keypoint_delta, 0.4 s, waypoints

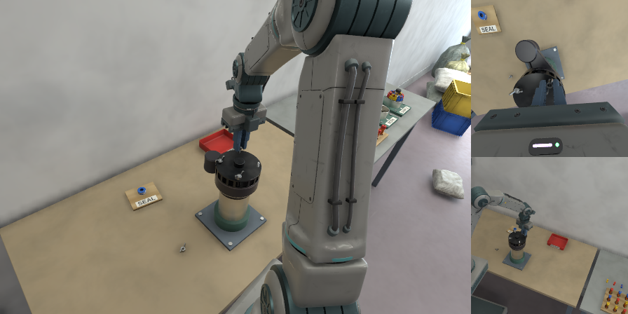R 61 478 608, 0 100 0, 85 0 53, 12. Base. Camera 1529, 7 65 76, 100 -10 0

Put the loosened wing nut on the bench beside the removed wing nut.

R466476476508501510493501490 B500500500
